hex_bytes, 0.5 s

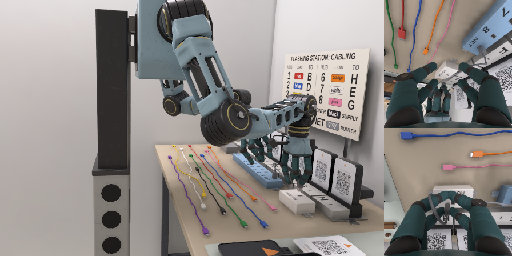R 316 314 924, 0 100 -1, -19 1 98, 0, tips 19 -4 129, 19 5 129, -19 8 130, -19 -13 131. L 242 288 1061, 33 87 -37, 75 0 66, 39, tips 19 28 131, 19 -28 131, -19 -27 131, -19 27 131. Base. Camera 407, 1 18 98, 100 -3 0

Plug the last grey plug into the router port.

7FA7FD81380080D805FFF800800800800800800800800800800800800800800800800800800A67800800800800800800800800800800800800800800800
